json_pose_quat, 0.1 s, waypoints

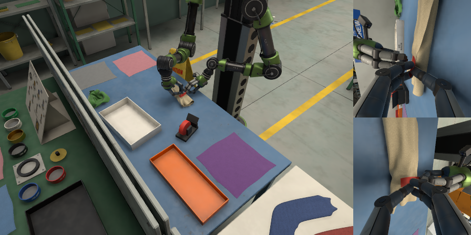R 420 53 59, -58 15 -80, -81 -2 58, 0, tips 0 -5 145, 12 4 146, -12 4 147. L 372 63 43, 95 -8 -31, -31 3 -95, 0, tips 0 5 143, 12 -4 145, -12 -4 144. Base. Camera 1062 915 944, -40 -57 -72, -80 60 -3
{"right": {"position": [0.420, 0.053, 0.059], "rotation": [0.163, 0.661, -0.680, -0.271], "gripper": 0.000, "thumb": [0.000, -0.005, 0.145], "index": [0.012, 0.004, 0.146], "middle": [-0.012, 0.004, 0.147]}, "left": {"position": [0.372, 0.063, 0.043], "rotation": [0.397, -0.546, 0.597, -0.433], "gripper": 0.000, "thumb": [0.000, 0.005, 0.143], "index": [0.012, -0.004, 0.145], "middle": [-0.012, -0.004, 0.144]}, "base": [0.000, 0.000, 0.000]}

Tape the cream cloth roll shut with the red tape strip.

{"right": {"position": [0.418, 0.054, 0.054], "rotation": [0.158, 0.665, -0.678, -0.270], "thumb": [0.000, -0.003, 0.144], "index": [0.012, 0.002, 0.146], "middle": [-0.012, 0.002, 0.146]}, "left": {"position": [0.373, 0.064, 0.044], "rotation": [0.392, -0.549, 0.601, -0.429], "thumb": [0.000, -0.002, 0.140], "index": [0.012, 0.000, 0.142], "middle": [-0.012, 0.001, 0.142]}}
